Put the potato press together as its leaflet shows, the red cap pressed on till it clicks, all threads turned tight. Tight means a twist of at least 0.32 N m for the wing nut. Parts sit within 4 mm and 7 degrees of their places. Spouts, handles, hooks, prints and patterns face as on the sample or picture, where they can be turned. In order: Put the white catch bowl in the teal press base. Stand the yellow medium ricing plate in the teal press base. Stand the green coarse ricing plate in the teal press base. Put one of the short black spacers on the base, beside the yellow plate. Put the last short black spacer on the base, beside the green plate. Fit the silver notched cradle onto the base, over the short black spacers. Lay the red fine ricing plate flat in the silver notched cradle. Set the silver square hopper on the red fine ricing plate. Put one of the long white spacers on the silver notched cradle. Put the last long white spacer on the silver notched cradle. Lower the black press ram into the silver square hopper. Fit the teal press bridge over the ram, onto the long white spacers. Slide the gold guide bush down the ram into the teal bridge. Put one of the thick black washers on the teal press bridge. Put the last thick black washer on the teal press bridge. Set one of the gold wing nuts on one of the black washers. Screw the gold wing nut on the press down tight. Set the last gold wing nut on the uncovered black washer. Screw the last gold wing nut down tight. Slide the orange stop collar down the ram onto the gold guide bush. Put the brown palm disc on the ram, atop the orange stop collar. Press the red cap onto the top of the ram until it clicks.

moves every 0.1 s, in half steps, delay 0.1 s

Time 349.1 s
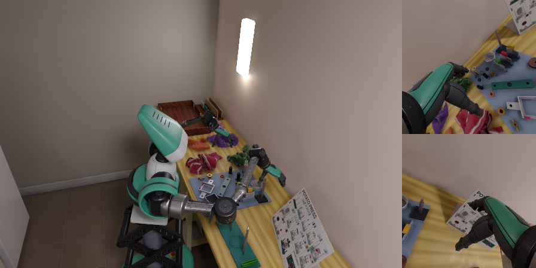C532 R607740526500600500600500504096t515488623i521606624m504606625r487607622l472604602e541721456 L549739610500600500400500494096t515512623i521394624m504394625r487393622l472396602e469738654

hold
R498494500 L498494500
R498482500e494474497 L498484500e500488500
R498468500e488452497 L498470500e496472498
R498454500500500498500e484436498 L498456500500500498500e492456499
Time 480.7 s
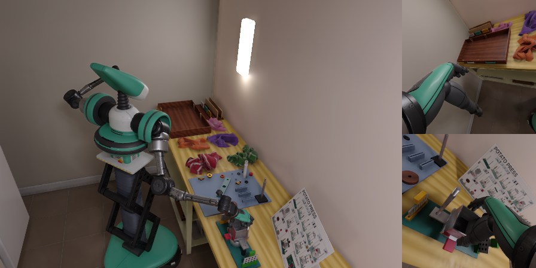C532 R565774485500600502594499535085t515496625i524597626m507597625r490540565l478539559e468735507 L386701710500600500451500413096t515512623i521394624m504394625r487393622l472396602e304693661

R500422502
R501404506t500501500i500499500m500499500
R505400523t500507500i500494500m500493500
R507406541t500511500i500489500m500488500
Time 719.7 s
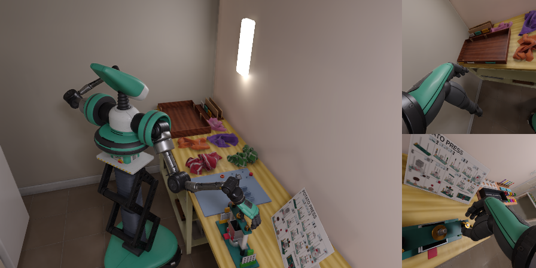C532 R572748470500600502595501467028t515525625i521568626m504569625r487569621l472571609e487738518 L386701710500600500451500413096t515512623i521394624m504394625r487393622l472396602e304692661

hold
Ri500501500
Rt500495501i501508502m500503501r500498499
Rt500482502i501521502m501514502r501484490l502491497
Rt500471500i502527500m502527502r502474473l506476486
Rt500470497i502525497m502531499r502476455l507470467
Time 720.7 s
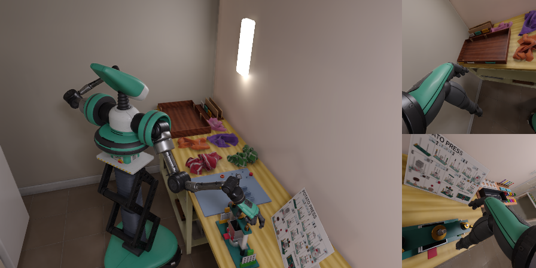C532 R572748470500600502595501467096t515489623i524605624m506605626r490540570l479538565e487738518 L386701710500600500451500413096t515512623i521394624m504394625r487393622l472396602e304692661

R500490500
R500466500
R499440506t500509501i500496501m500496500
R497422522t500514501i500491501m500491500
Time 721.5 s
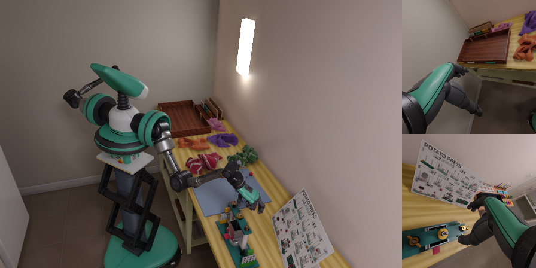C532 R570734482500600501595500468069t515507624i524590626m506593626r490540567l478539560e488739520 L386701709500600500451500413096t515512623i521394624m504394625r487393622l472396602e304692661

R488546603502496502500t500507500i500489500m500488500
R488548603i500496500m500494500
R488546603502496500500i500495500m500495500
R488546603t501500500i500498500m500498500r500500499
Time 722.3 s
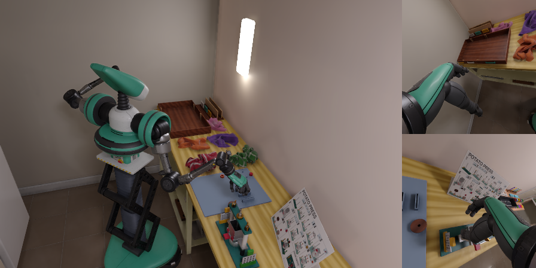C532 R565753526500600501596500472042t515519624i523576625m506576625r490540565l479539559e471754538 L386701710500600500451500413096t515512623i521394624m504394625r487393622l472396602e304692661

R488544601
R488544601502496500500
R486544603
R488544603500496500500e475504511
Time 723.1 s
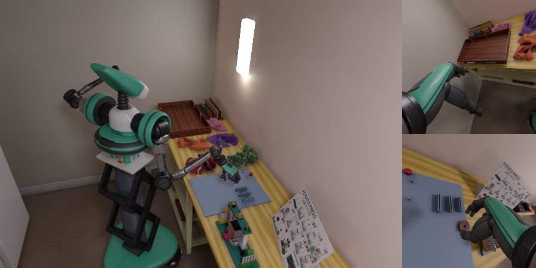C532 R560771568500600501597500477045t515517624i524576626m506577626r490540566l479539560e463757542 L386701710500600500451500413096t515512623i521394624m504394625r487393622l472396602e304692661

R488544601e531492490
R488546601502496500500e523504525
R488544603e515510548
R486544601
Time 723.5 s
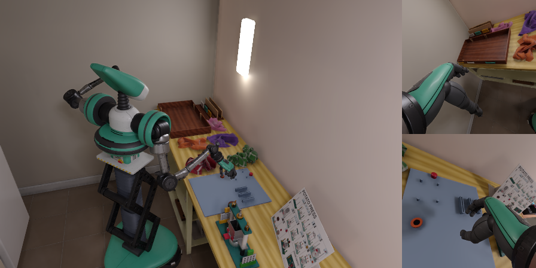C532 R557782592500600501598500479045t515517624i524576626m506577626r490540566l479539560e470756544 L387701710500600500451500413096t515512623i521394624m504394625r487393622l472396602e304692661

R487542595500496500500e514506550
R490544583e520500537
R492542566e524498521
R495540542502498500500e515498512
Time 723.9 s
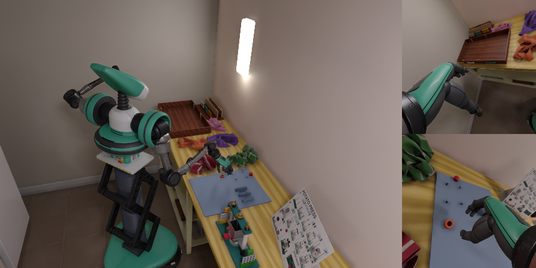C532 R554791611500600500598500481045t515517624i524576626m506577626r490540566l479539560e474757552 L386701710500600500451500413096t515512623i521394624m504394625r487393622l472396602e304692661

R497534522
R499518510
hold
hold
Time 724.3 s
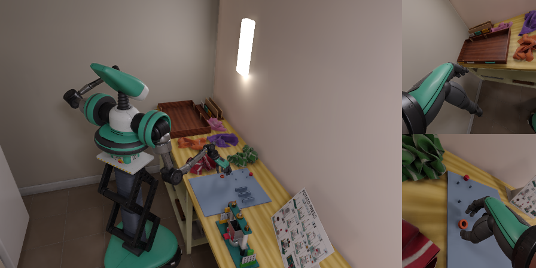C532 R554797616500600501598500481045t515517624i524576626m506577626r490540566l479539560e474757553 L387701710500600500451500413096t515512623i521394624m504394625r487393622l472396602e304692661

hold
hold
R498510496
R497522494
R499524494498500500500
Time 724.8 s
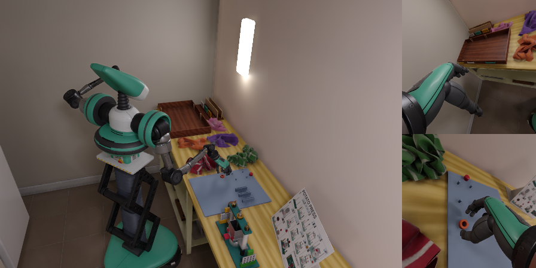C532 R554798616500600501598500481045t515517624i524576626m506577626r490540566l479539560e474757553 L386701710500600500451500413096t515512623i521394624m504394625r487393622l472396602e304692661

R500520498
R500512500
hold
hold
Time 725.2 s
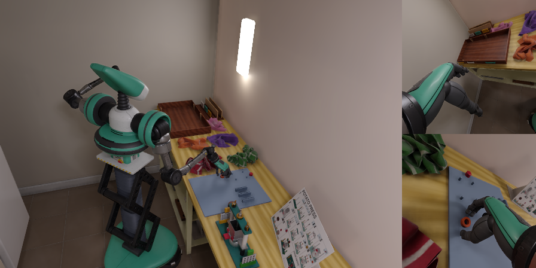C532 R554802615500600500598500481045t515517624i524576626m506577626r490540566l479539560e473757553 L386701710500600500451500413096t515512623i521394624m504394625r487393622l472396602e304692661

Rt500503500i500496500m500497500
Rt500505500i500494500m500494500
Rt500505500i500494500
Rt500505500i500494500m500494500
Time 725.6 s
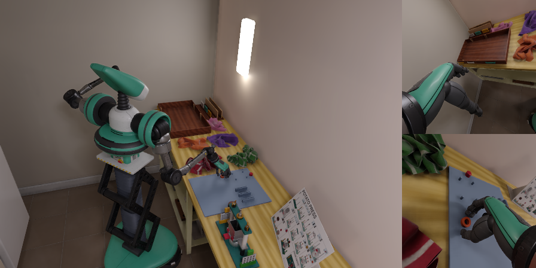C532 R553802615500600500598500481037t515520624i524572626m506572626r490540566l479539560e473757553 L386701710500600500451500413096t515512623i521394624m504394625r487393622l472396602e304692661

Rt500504500i500494500m500494500
Rt500504500i500494500m500494500
Rt500504500i500494500m500494500
Rt500504500i500494500m500494500
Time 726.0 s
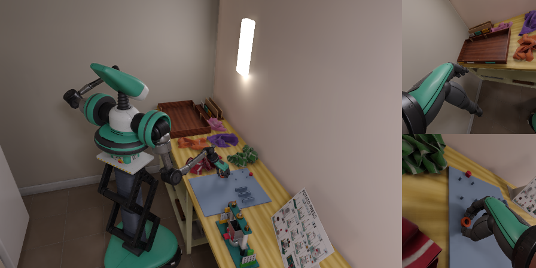C532 R553802615500600500598500481024t515525624i524564626m506564626r490540566l479539560e473757553 L386701710500600500451500413096t515512623i521394624m504394625r487393622l472396602e304692661

Rt500499500m500494500
Rt500505499i499497499m500498499
Rt501511498i499497499m500498498r500500498l500500498
Rt501515496i499496498m500497497r500500497l500500497
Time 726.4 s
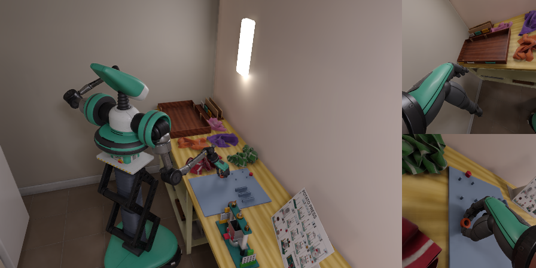C532 R553802615500600500598500481022t515525625i524562626m506562626r490540566l479539559e473757553 L386701710500600500451500413096t515512623i521394624m504394625r487393622l472396602e304692661

Rt501513497i499495498
Rt501513497i499492498m499493498r500500497l501500497
Rr500500497
Rt501509498i499494498m500494498l501501498
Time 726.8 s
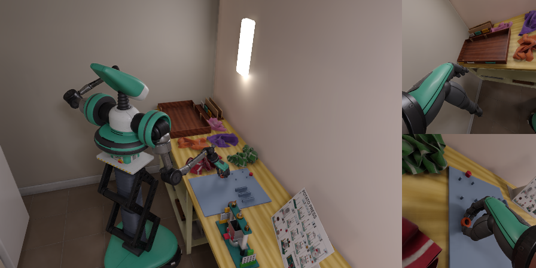C532 R553802615500600500598500481020t515527624i524562626m506563626r490540562l479539556e473757553 L386701710500600500451500413096t515512623i521394624m504394625r487393622l472396602e304692661

Rm500495498r500500497l500500498
R500496500l500500498
R500474498r499501497l500500498
R501448492
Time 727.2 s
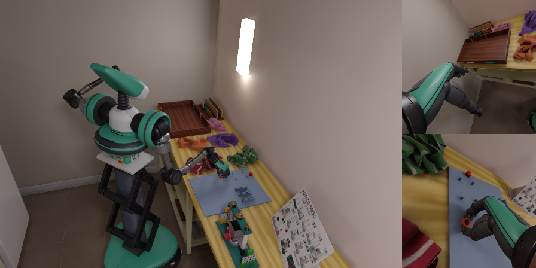C532 R553800615500600500598500481021t515526624i524562625m506562626r490540559l479540553e473757553 L387701710500600500451500413096t515512623i521394624m504394625r487393622l472396602e304692661

R502436468
R505436442r500501499l500501499
R507442420t501511498
R507450406t501513497i499494498m500494498r500501499l500501499e491488437
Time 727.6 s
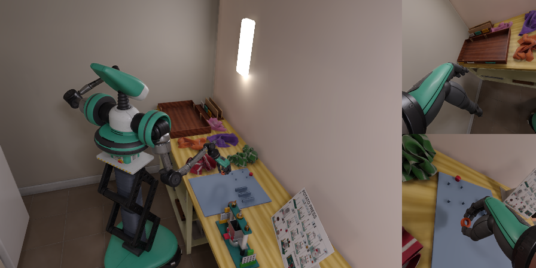C532 R554788606500600500598500482021t515526624i524562625m506562626r490541557l479540552e473756548 L386701710500600500451500413096t515512623i521394624m504394625r487393622l472396602e304692661

R507452402t501514497i499493499r500501499l500501499e487486434
R509452402t501512497i499494499e485484440
R507454402t501510498m500495498r500501499e482484448
R507454402t501511498m500494498e482482450
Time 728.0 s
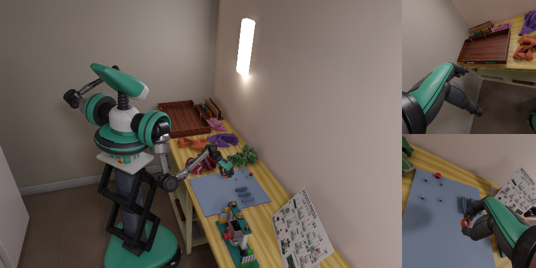C532 R556777583500600501598500482021t515527625i524562626m506562626r490542556l478542551e469753532 L387701710500600500451500413096t515512623i521394624m504394625r487393622l472396602e304692661

R507454404500502500500t501513497i499493498e483482456
R509452404
R507454402m499493497
R507454402
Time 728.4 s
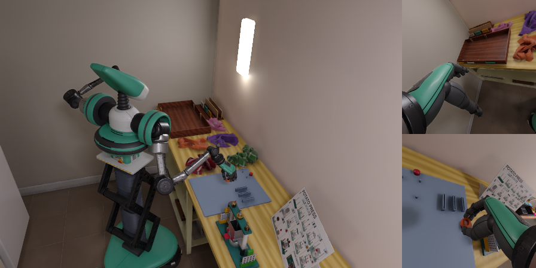C532 R557768565500600501598500481020t515526625i524561626m507562626r490543556l478542551e466750525 L386701710500600500451500413096t515512623i521394624m504394625r487393622l472396602e304692661

R507454402
R509454402
R509454404
R509452404
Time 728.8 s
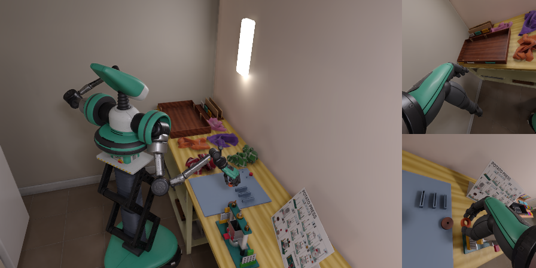C532 R559757542500600502598501481020t515526625i524561626m506562626r490543556l478542551e463745518 L386701710500600500451500413096t515512623i521394624m504394625r487393622l472396602e304692661

R507452402
R507454402
R507454402e509474471
R507452404e512472469
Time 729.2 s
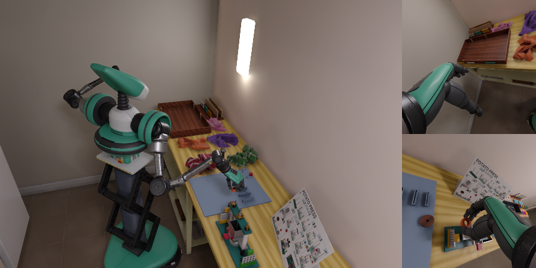C532 R560749523500600502598501481020t515526625i524561626m506562626r490543556l478542551e463742514 L386701710500600500451500413096t515512623i521394624m504394625r487393622l472396602e304692661

R507452404
R509454404
R509458404
R507464406
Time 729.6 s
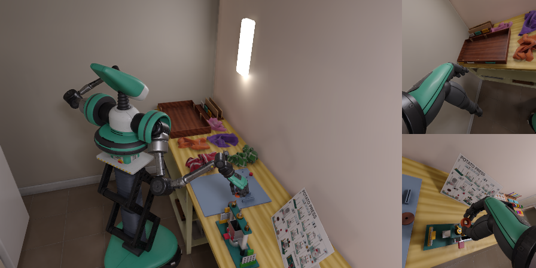C532 R562738500500600502598501481020t515526625i524561626m506562626r490543556l478542551e468735507 L386701710500600500451500413096t515512623i521394624m504394625r487393622l472396602e304692661

R506480414
R506500430
R505520458
R502532482498502500500
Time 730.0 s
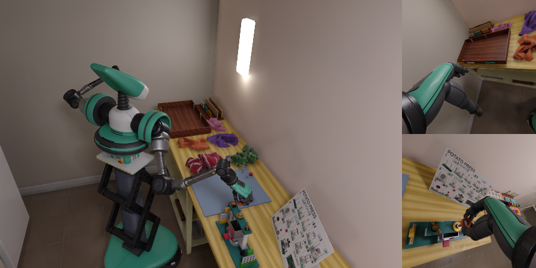C532 R564737485500600502598501481020t515526625i524561626m506562626r490543556l478542551e470731504 L386701709500600500451500413096t515512623i521394624m504394625r487393622l472396602e304692661

R500524496t502512497i499494498m500495498
Rt502510498i499495498m500496499
R500500502
hold
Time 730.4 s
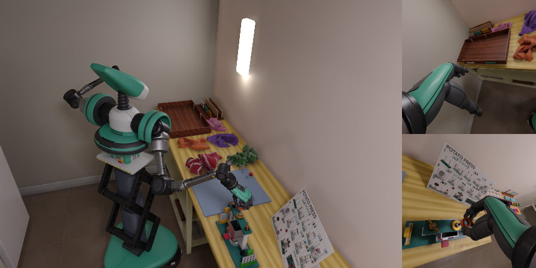C532 R564740485500600501598501481021t515526625i524562626m506562626r490543556l478542551e469733505 L386701710500600500451500413096t515512623i521394624m504394625r487393622l472396602e304692661

Rm500495498
hold
hold
R500506500
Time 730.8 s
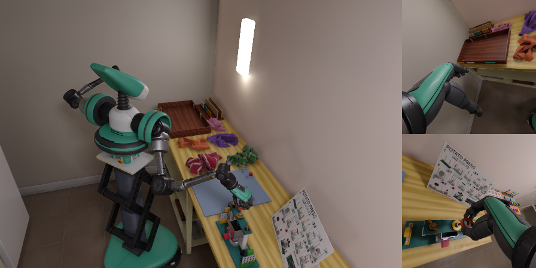C532 R564740485500600501598501481021t515526625i524562626m506562626r490543556l478542551e469733505 L386701710500600500451500413096t515512623i521394624m504394625r487393622l472396602e304692661

R502514500
R502524500
R502530500
R500532500
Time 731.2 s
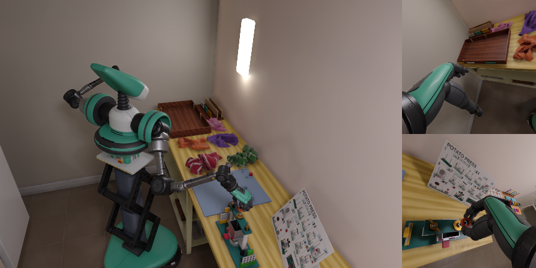C532 R564744485500600501598501481021t516526625i524562626m506562626r490543556l478542551e468734505 L386701710500600500451500413096t515512623i521394624m504394625r487393622l472396602e304692661

R500528500
R498516500
hold
Rt500510497m500496498
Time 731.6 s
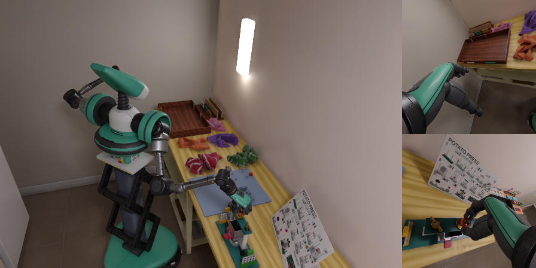C532 R564749485500600501598501481021t516526625i524562626m506562626r490543556l478542551e466736507 L386701710500600500451500413096t515512623i521394624m504394625r487393622l472396602e304692661

hold
R502500500
R502504500502500502500
R500510500
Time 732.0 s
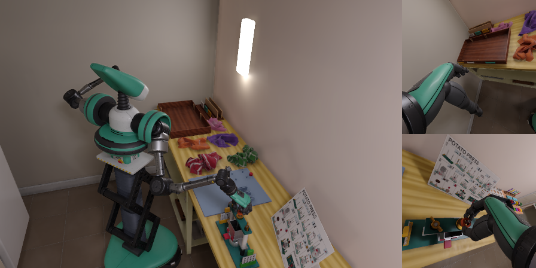C532 R564749485499600502598501481021t515526624i524562626m506562626r490543556l478542551e467735507 L386701710500600500451500413096t515512623i521394624m504394625r487393622l472396602e304692661

R500512500
R500512500
R500510502
R500510502
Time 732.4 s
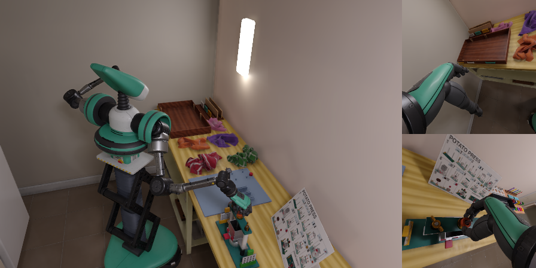C532 R564751485499600502598502481021t515526624i524562626m506562626r490543556l478542551e466736507 L386701710500600500451500413096t515512623i521394624m504394625r487393622l472396602e304692661

R502510500
R502508500
hold
hold
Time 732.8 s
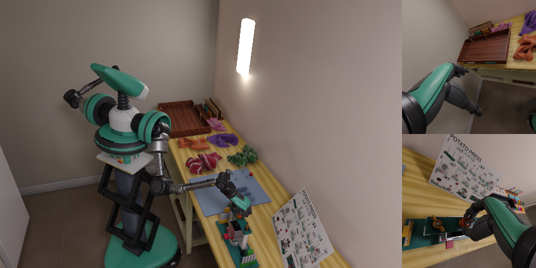C532 R564753485499600502598502481021t515526624i524562626m506562625r490543556l478542551e466737508 L386701710500600500451500413096t515512623i521394624m504394625r487393622l472396602e304692661

Rt501507499i500497499m500497499
Rt500502500i500499500m500499500
Rt500499500i500501500m500501500
Rt500499500i500502500m500502500
Rt500498500i500502500m500502500
Rt500498500i500503500m500503500
Rt500494500i500509500m500508500r500499502l500499501
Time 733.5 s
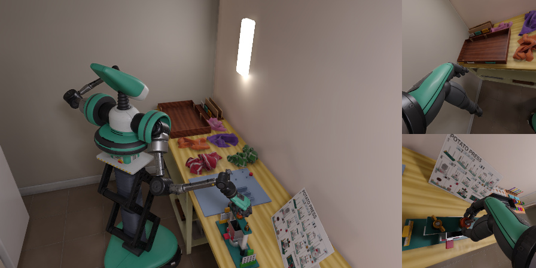C532 R564753485499600502598502481026t514524624i524564626m507565626r490543556l478542551e466737508 L386701710500600500451500413096t515512623i521394624m504394625r487393622l472396602e304692661

Ri500509500m500509500r500497503l501497503
Rt501498500m500506500r500498506l501498505
Rr500499504
Rr500500503l500500502
